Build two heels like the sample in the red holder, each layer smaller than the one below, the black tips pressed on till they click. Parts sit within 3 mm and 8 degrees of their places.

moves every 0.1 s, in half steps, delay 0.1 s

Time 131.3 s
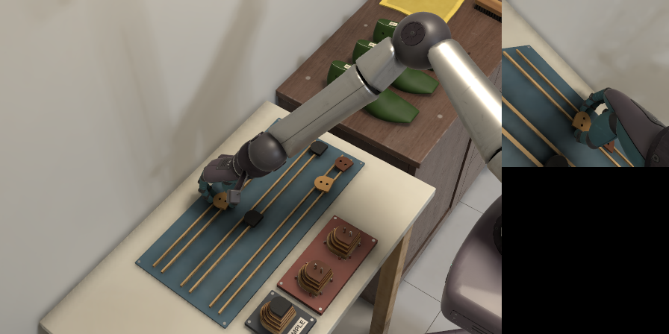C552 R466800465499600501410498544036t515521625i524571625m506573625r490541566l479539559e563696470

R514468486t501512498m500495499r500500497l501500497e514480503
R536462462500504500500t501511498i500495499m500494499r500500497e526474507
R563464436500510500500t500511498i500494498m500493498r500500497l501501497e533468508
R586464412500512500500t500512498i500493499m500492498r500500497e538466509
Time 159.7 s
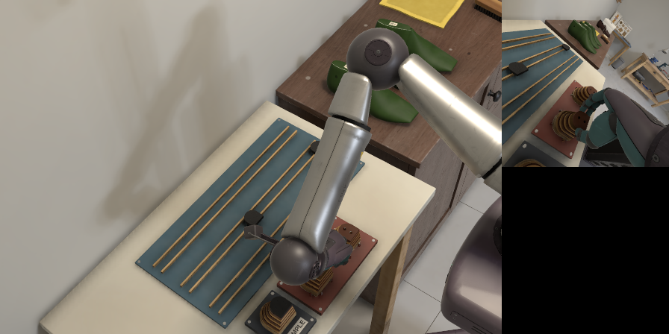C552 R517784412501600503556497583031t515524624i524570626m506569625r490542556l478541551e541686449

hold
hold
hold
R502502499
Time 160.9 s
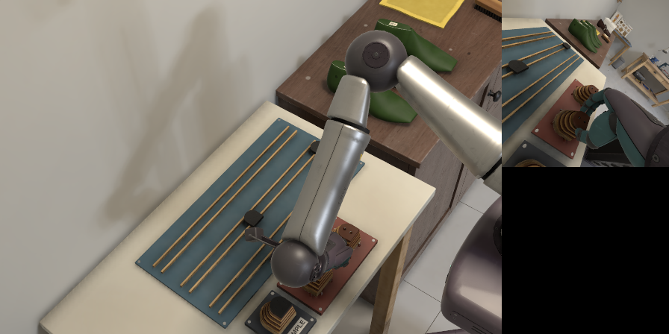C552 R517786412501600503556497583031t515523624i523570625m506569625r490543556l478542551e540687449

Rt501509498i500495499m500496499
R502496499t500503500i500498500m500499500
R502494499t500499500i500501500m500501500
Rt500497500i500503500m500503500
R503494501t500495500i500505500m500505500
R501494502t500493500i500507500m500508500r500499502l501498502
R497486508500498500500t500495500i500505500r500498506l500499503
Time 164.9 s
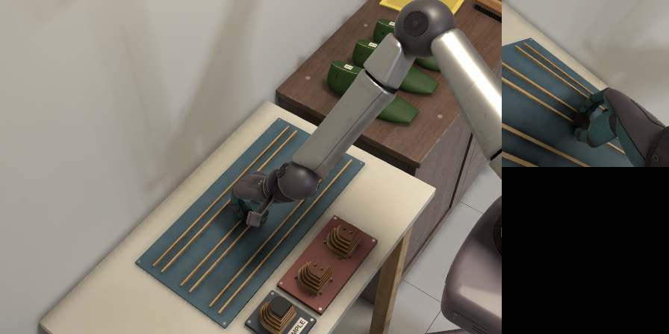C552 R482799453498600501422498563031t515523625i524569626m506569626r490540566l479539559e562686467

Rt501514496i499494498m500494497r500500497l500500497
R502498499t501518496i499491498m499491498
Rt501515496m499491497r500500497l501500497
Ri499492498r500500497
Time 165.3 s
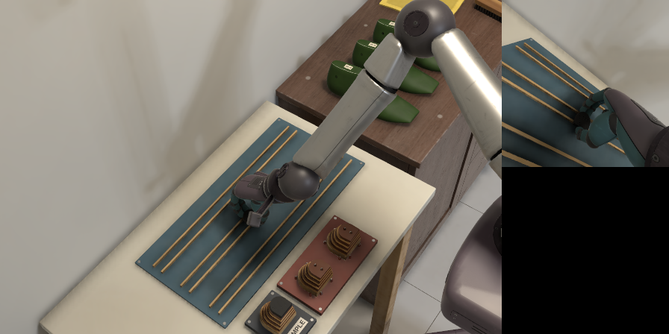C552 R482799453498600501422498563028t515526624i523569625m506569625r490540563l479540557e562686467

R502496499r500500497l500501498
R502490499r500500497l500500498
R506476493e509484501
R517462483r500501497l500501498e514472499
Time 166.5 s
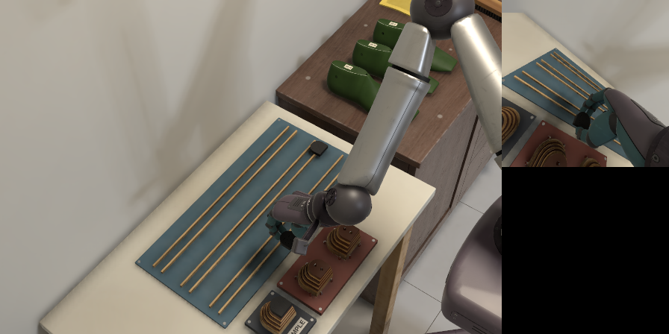C552 R504784426498600502422498562027t515526624i523568625m506568625r490542556l478542551e567674463

R536484460
hold
R508496493
hold
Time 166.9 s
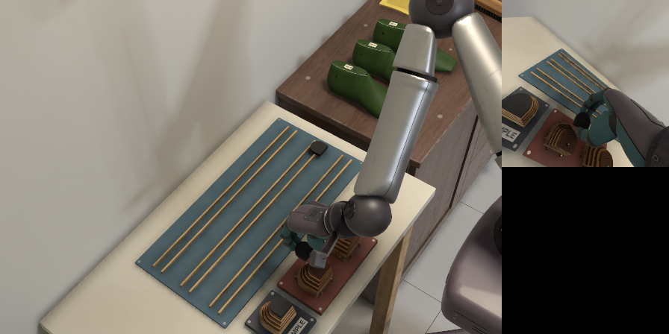C552 R509781420499600501421498562027t515526624i523568625m506568625r490542556l478542551e565671461

hold
hold
R514498486500498500500
R528498474
R537500464500496500500
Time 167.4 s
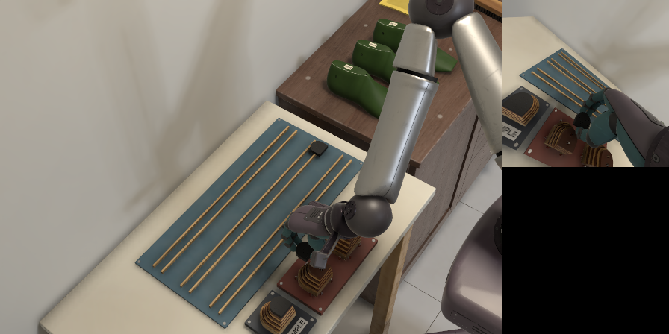C552 R510781419499600501421498562027t515526624i523568625m506568625r490542556l478542551e565671461

R539502463500496500500e484512498
R529506471
R519508482
R508510493
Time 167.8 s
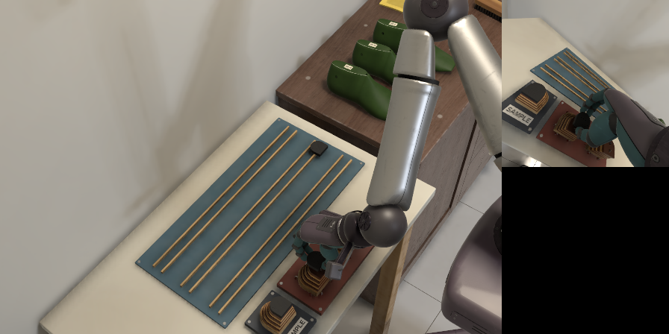C552 R515781414499600501420498560027t515526624i523568625m506568625r490542556l478542551e563672460

R506510498
R504510499
R502510499
R502508499
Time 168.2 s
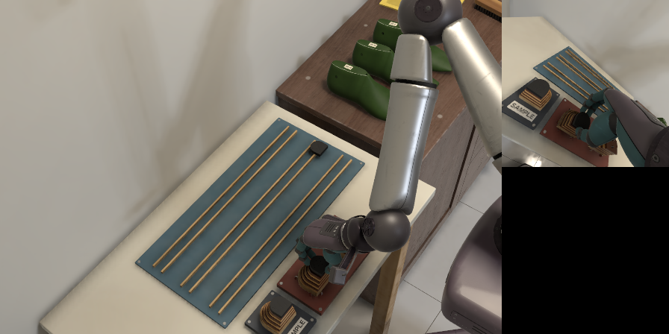C552 R516783412499600501420499560028t515525624i523568625m506568625r490542556l478542551e561674460

hold
hold
hold
R502498499501502502500t500512497i500495499m501494498r500501500
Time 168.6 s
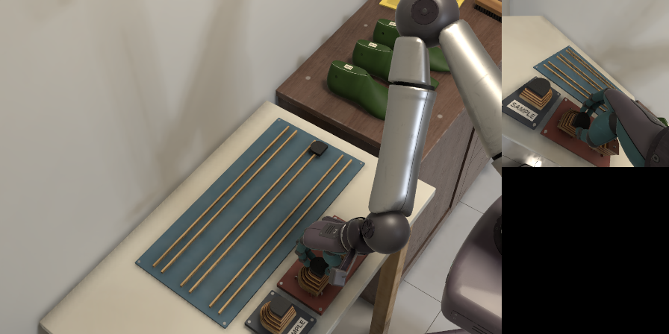C552 R516784412499600501420499560028t515525625i523569625m506568625r490542556l478542551e560675461

R502498499501504502500t500504499i500498500m500498500
R502496499t500499500i500501500m500501500r500499500
R502496499500504500500t500497500i499503500m499503500r500499500
R503492501t500496500i500504500m500503500
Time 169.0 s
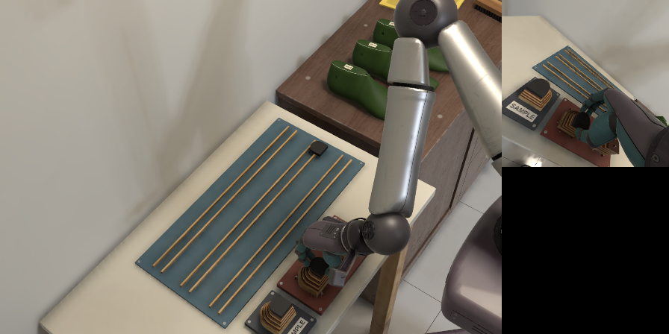C552 R516784412498600501421498561031t515524625i524570625m506570625r490542556l478542551e560675460

R503488501i500503500
R503484501t500497500i500501500m500501500r500499502l500499501
R504484499t501499500m500501500r500499506l501498505
R515486490l500499504
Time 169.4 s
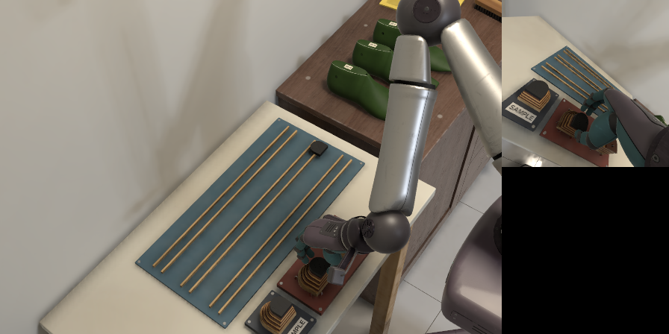C552 R516783412499600501422498562038t514520625i523573625m506572625r490541556l478541551e561674460

R527488481l501498504
R532492477r500500502l500499504
R529498480r500500502l501499504e488508498
R520508486m501500500r500500502
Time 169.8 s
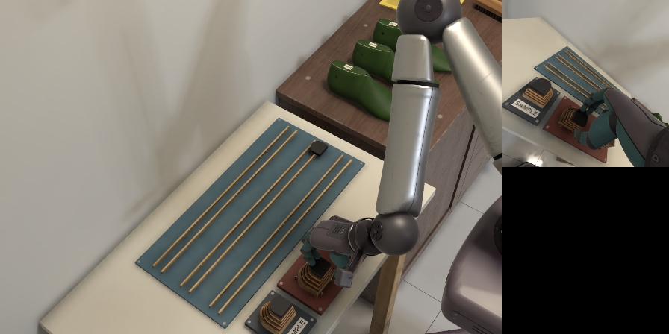C552 R520781410498600501422498562038t515520624i523573625m506573625r490541563l478539557e560672459

R512516493r500500502
R506520498r500500502
R504522499i501501500
R504524499m500501501
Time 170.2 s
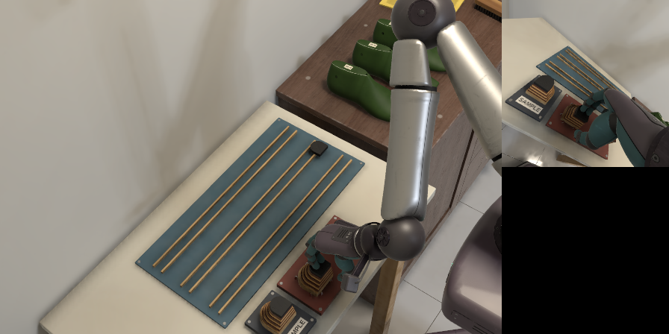C552 R521782409497600502422497562038t515520624i523572625m506572624r490541565l479539559e558674459

hold
R506512498i501502502
R506504498m500502502
R506496498m500503502
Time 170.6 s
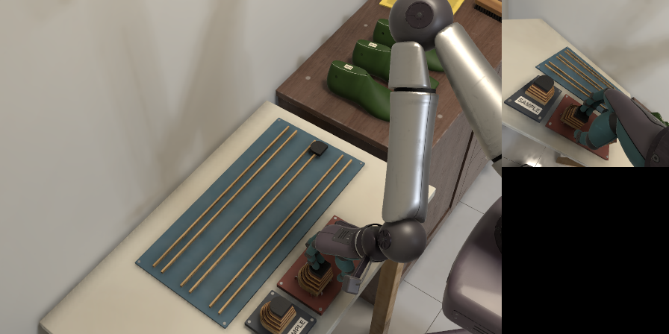C552 R521782409496600502422496562037t515520624i523572625m506572624r490541566l479539559e557675459

R501492502
R487490511
R473492524i500501500e526488511
R471496524i500500499m500499500
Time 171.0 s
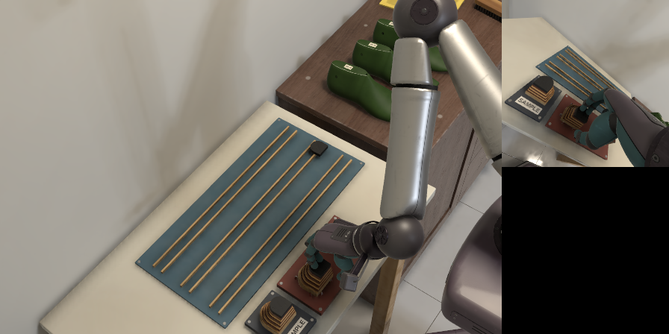C552 R521781409498600501422498562039t515520624i524574626m506575626r490541566l479539559e559673458

R476502520m500499499
R487512511m500499499
R494518507i499499500
R501518502
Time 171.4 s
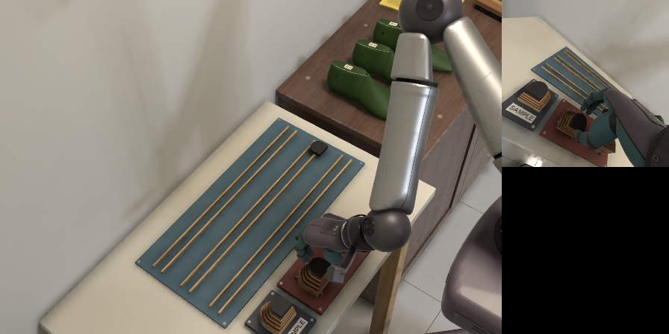C552 R516782413499600501422498562039t515520624i524574625m506574625r490541566l479539559e561673460

R502514499
R502508499
hold
hold
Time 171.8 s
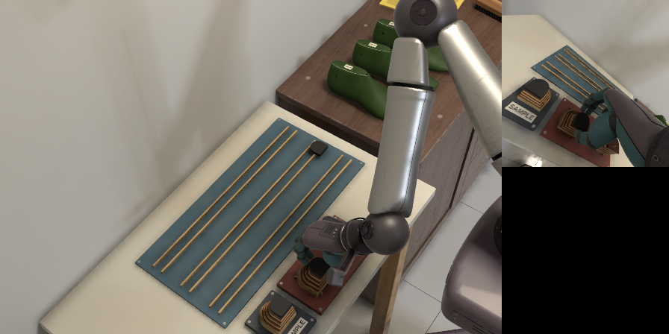C552 R516784413499600501421498562038t515520624i523573625m506574625r490541566l479539559e560675460

hold
Rt500505500i500495500m500495500
R502496499
R502494499t500505500i500495500m500495500
R502490499t500501500i500499500m500498500
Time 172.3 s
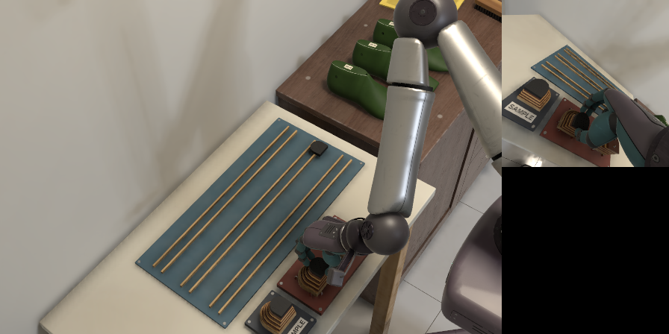C552 R516784413499600501422498562032t515523625i523569626m506570625r490541566l479539559e560675460

Rt500505499i500498499
R503492501t500510498i500496499m500497499r500500498l500501498
Rt501512497i500494499m500495498r500500497l501500497
Ri499494499l501500497
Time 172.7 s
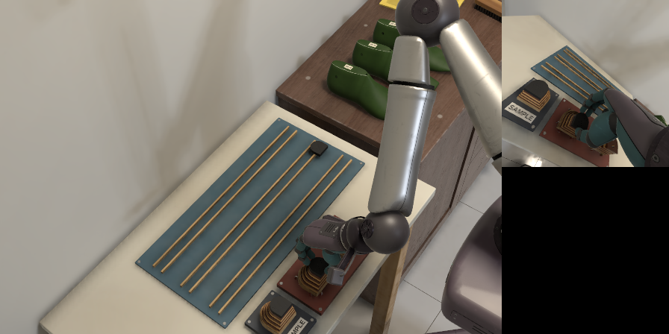C552 R516783413499600501422498562030t515525624i524569625m506569625r490541564l479539558e560674460

Rt501511497i499493498m500494498r500500497l501500497
Rr500500497
R502498499l500500498
Rt501510498i499494499r500500497l500500498
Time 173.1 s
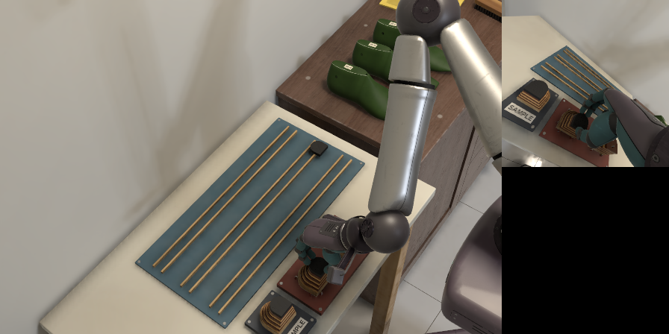C552 R516783413499600501422498562027t515526624i524567625m506568625r491540561l480539555e561674460

R502504499t501505499i500497500m500498499l500501498
R502510499t500503500r499501499l500501499
R504514499
Rt500504500i500498500m500497500r499502499l500501500
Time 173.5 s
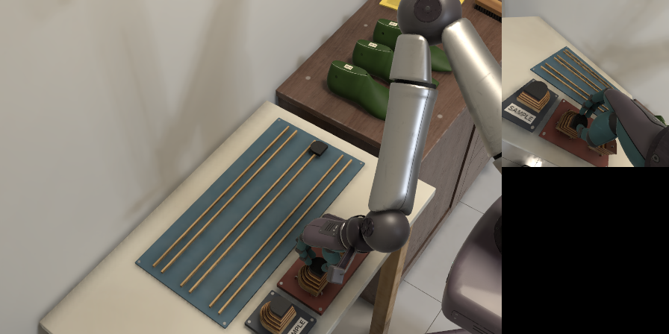C552 R516783413498600501422498562020t515530623i524564625m506567624r490541558l479540553e561673460

R502516499t500505499m500496499l500501499
hold
Rt501506499r500501498l500501499
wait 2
R504514500t501504499i499499499m500497499r500500501
R504512500t500498501i500503500m500501500r500498504l500500501
Rt500491502i500508501m500506501r500496505l500499504
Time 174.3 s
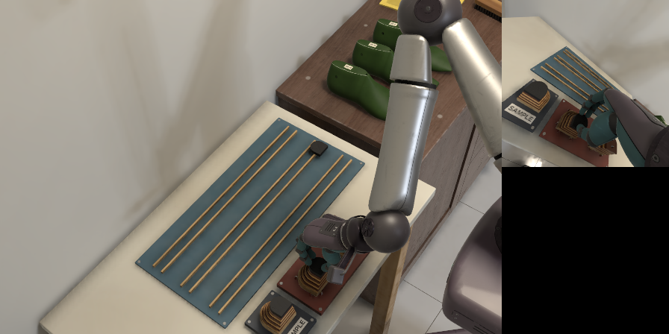C552 R516783413498600501422498562020t515531623i523564625m506567625r490543557l478542551e561673460

R503506501t500488502i500509501m500507501r500499504l501498504
R503490501t500486502i500509501m500507501r500500503l501499503
R502472506t500485502i500504500m500503500r500500502l500500502e524476501
R505462535501498502500t500489501i500501500r500500502l500500502
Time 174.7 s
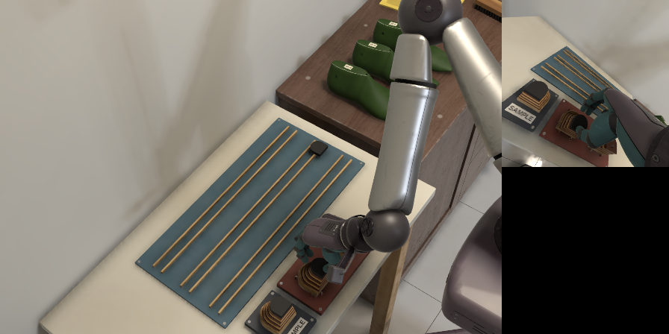C552 R516782413499600501422498562035t515524624i523574625m506574625r490541562l478540556e561673460

R507460572t500498500r500500502
R513478613501496502500t500503500r500500502l500500502
R514500643501496502500r500500502e632472534
R515516657501494502500t500503500l500500501e630490534
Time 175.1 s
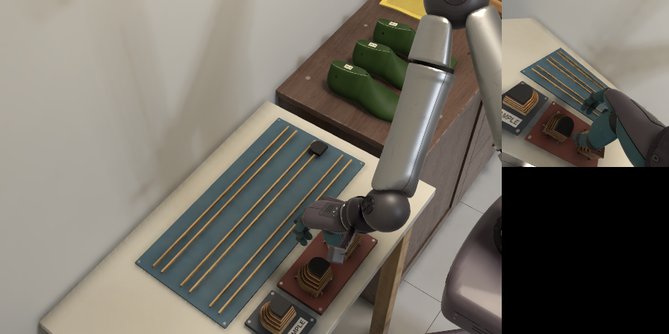C552 R516777419498600501421498561045t515515625i523575625m507575625r490540564l478540557e573665462

R514522665l501499501e620502532
R516524664501494504500
R514524665
R516526664501494504500
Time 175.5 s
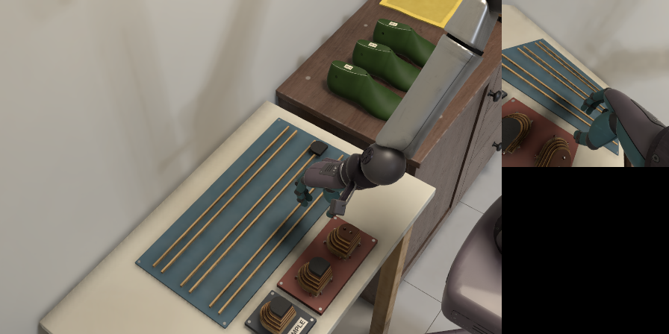C552 R518780447497600501419497559041t515519625i523575625m507575625r490540566l479540559e593664467

R514524665e560518515
R516524664501494502500e547522516
R516524664501496504500e532526515
R515524656501496504500e517526515
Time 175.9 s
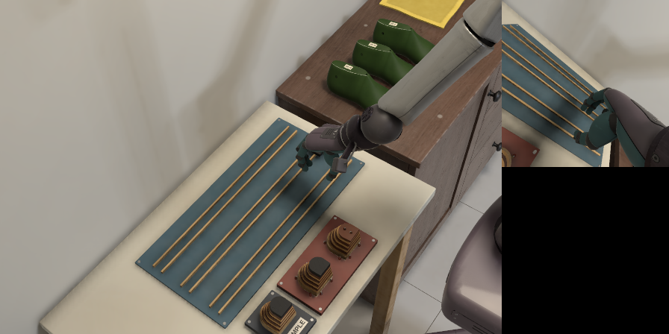C552 R520784474496600501418496556041t515519625i523575625m507575625r490540566l479539559e603667469

R512524639501496504500e504528516
R508528602e501534519
R505532562e502538521
R503526529e505534517
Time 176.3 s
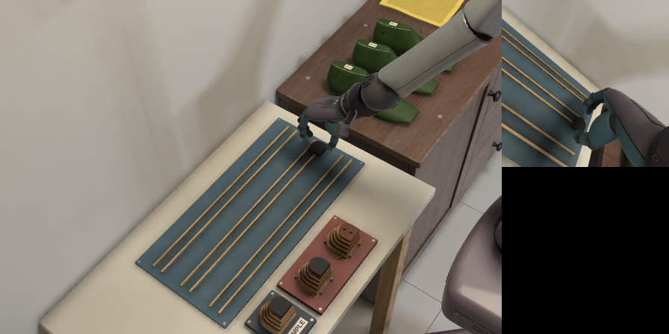C552 R521788495495600501416495555041t515519625i523575625m507575625r490540566l479539559e604671471

hold
hold
R501500497
hold
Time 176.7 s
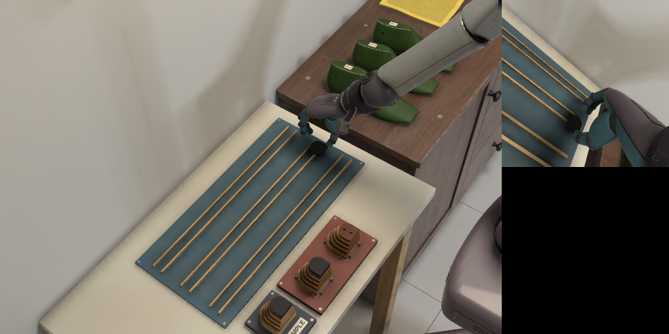C552 R522792501494600502416494554041t515519625i523575625m507575625r490540566l479539559e605675473

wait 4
R499498498
hold
hold
hold
R497514493503518497500
R495530487505534496500
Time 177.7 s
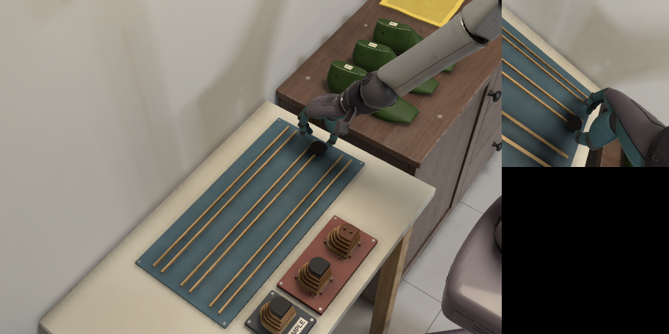C552 R522792501494600502416494554041t515519625i523575625m507575625r490540566l479539559e605675474

R492540486505532496500
R494538491503520497500
R499526496
hold
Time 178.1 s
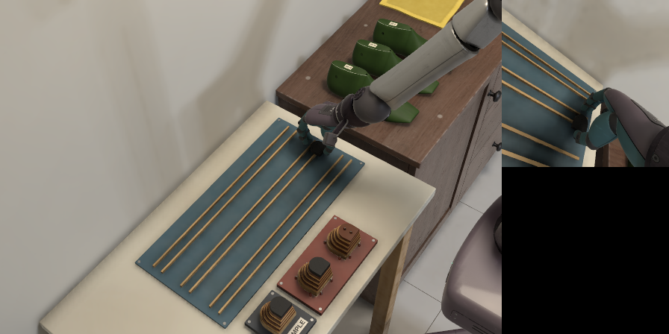C552 R521797499497600504425495566041t515519625i523575625m507575625r490540566l479539559e602679475

hold
hold
hold
R501498497t500506500i500495500m500495500
R503498497
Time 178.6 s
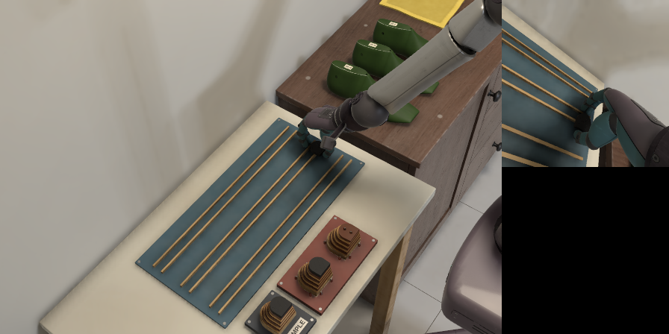C552 R521799499497600504426495567041t515519625i523575625m507575625r490540566l479539559e601681476

Ri500495500m500495500
Rt499505500i500495500m500499500
Rt500504499i500499500m500497499
Rt500508498i500498499m499494498r500500497l500500498
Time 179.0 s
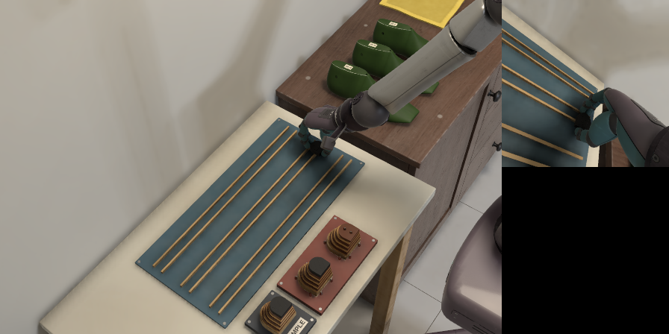C552 R521799499497600505426495567031t515525625i524569626m507572626r490540566l479539559e601681476

R501496497t501510497i500496498m499492497
R501492497r500500497l501500497
R501480493t501509498i499494499m500490497r500500497
R502468482l501501498e506474489
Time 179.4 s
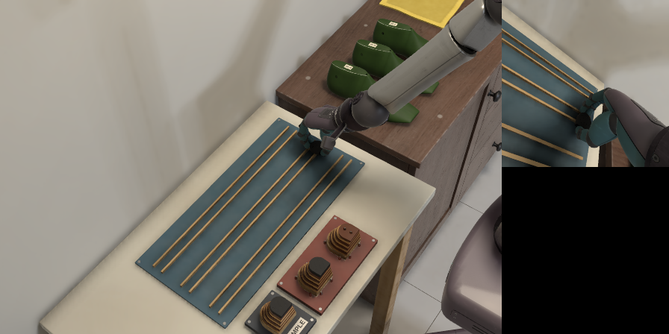C552 R521799499497600505426495567028t516527624i524569625m506572625r490540563l479539557e601680476

R503462449m500492498r500500497l500500498e510470487
R505462416t500511497i500497499m500494498l500500498
R510464384r500501497l500500498
R511464364
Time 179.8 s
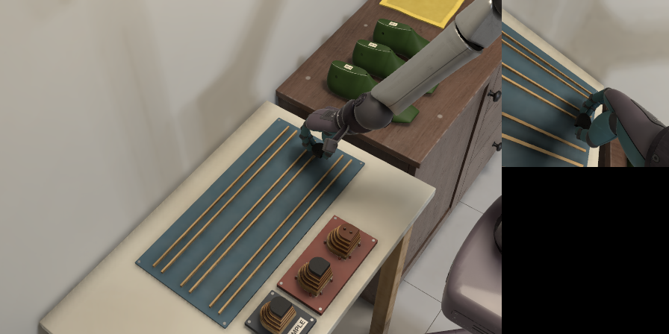C552 R521794493497600505426495567028t516526624i523567625m506570625r490540560l479540554e602676474

R513466355t499510498r500501498l500501498e496480489
R512466351
R512466351
R513466353r500501499l500501499e460488492
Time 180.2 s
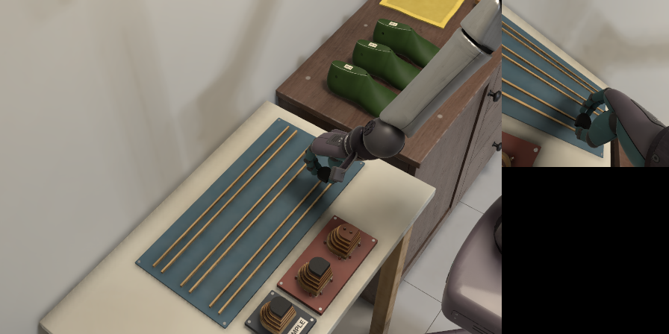C552 R523787468497600505426494567028t516526624i524567625m506570625r490541557l478541552e602672472

R512470362
R513472376
R510478401r499501499
R508484428
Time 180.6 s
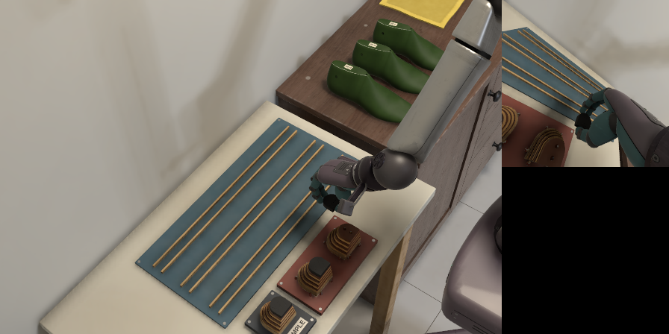C552 R525783447497600505426495567028t515526624i524567624m506570625r490542556l478542551e595670471

R505490457
hold
hold
hold
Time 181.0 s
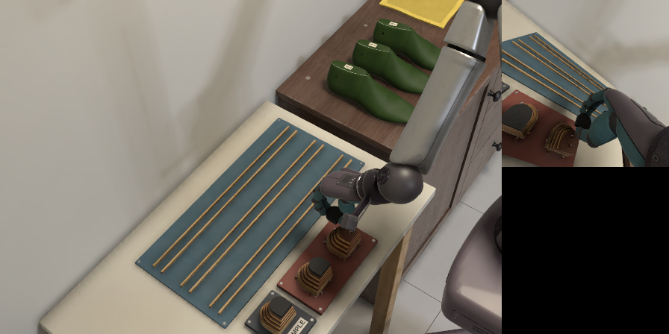C552 R525781439497600505426495567028t515526624i524567624m506570625r490543556l478542551e590670470

hold
R513500484e500508504
R525500471e496512506
R534500461e494514507
R534502461500498500500
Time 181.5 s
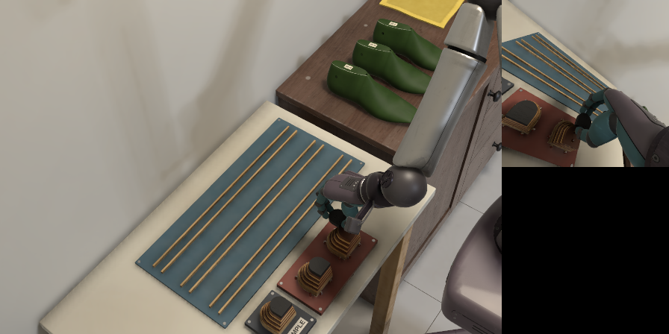C552 R527781437497600504426495567028t515526624i524567624m506570625r490543556l478542551e589670470

R527504470
R517508483
R508510493
R505510496
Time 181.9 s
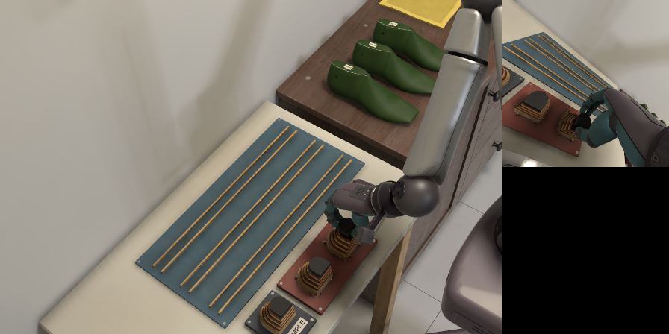C552 R531782432497600505425495566028t515526624i524567624m506570625r490543556l478542551e588673471

R504510499
R502510499
R502508499
R502506499
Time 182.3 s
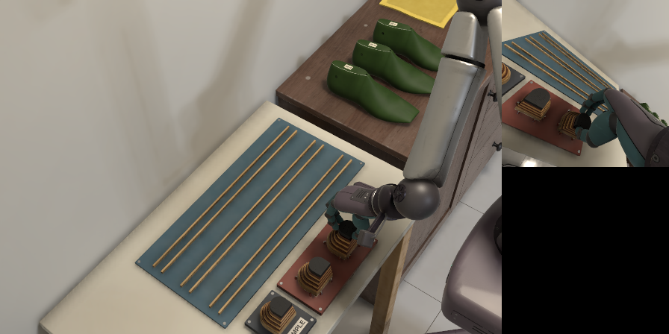C552 R531784432497600504425495566028t515526624i524567624m506570625r490543556l478542551e587675471

hold
hold
hold
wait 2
R502500499
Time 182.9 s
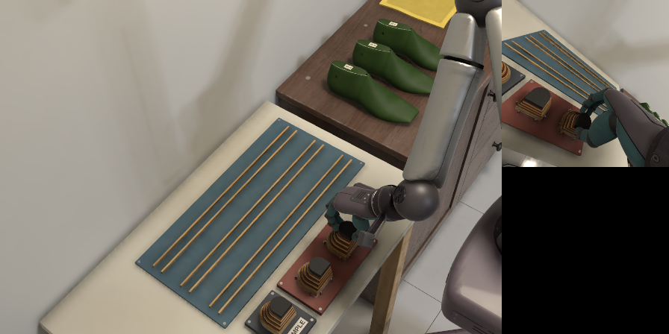C552 R531784432497600504425495566028t515525624i524567624m506570625r490543556l478542551e586675472

Rt501511497i499497500m500493498
hold
hold
R503500501497494499500t500506499i500498499m500496499
R501498502493488499500t499500500i500500499m500499500
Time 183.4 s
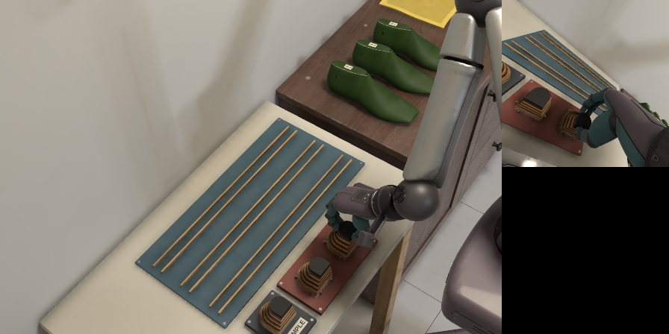C552 R531784432497600505425495566029t516526624i524568625m506570625r490543556l478542551e586675472

R501496502493488499500t500498500i500502500m500502500
R502496499495492498500t500497500i500504500m500504500
R502492499
R501488497m500501500
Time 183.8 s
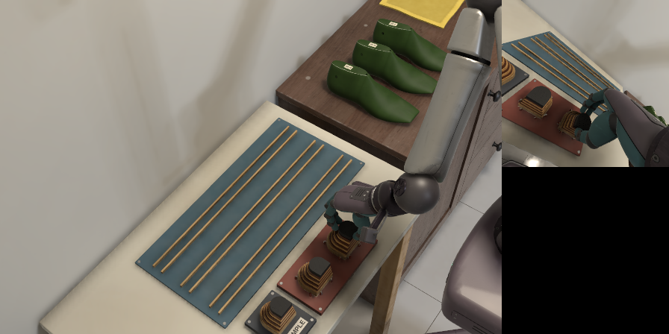C552 R531784433498600501422498562033t516523624i524570625m506572625r490543556l478542551e590673471

R502486499t500498500r500498503l500500502
R505486496i500501501r500498506l500499504
R518486491r500498506e513492499
R530488484t499500500r500500503l501498505e513496501
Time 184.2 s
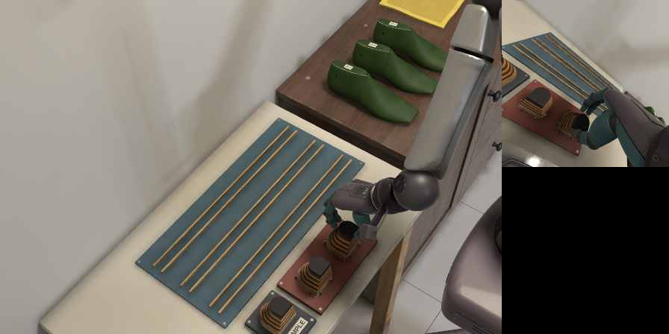C552 R531782432499600501421498562037t516521624i524572625m506574625r490541559l478541553e591670470

R535492480i500501500r500500502e512502504
R531498481r500500502l501499503
R521508487r500500502
R512516493r500500502l500500502
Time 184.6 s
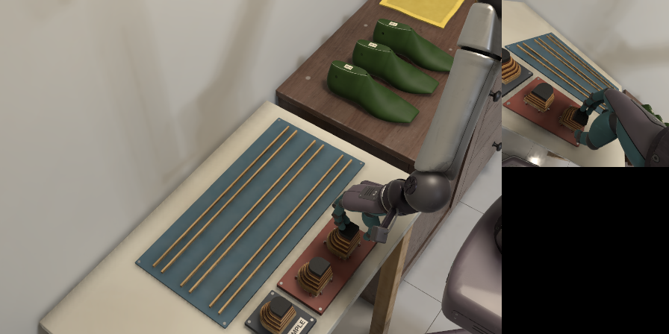C552 R536781430499600501421498562038t515521624i524573625m506573625r490540563l479539558e593670470

R506520498r500500502
R506524498
R506524498
Rm500501501
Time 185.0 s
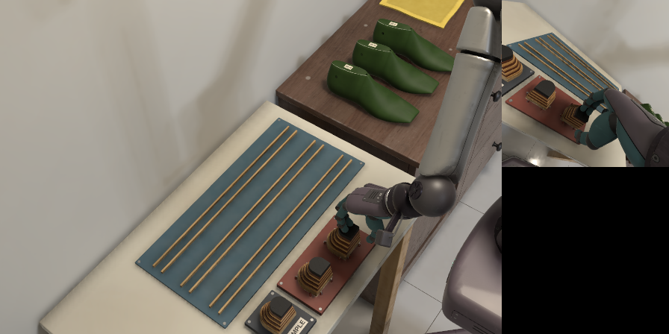C552 R537782429497600502421497562037t515521624i524573625m506573624r490540566l478539560e592672471

R506514498
R506506498m500501502
R506498498i500501501
R502492499i500501501m500501502
